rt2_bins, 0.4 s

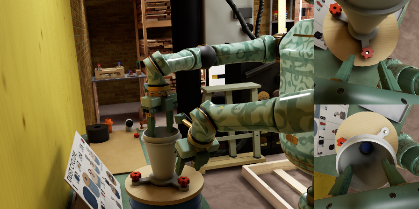R 560 -59 1121, 0 0 -100, -85 -52 0, 64. L 506 53 1040, 13 -51 -85, -97 -24 -1, 51. Base. Camera 704 837 1436, -15 -96 -24, -98 16 -6

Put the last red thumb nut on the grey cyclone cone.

0 126 128 130 128 128 128 107 128 128 128 128 128 128 138 128 128 128
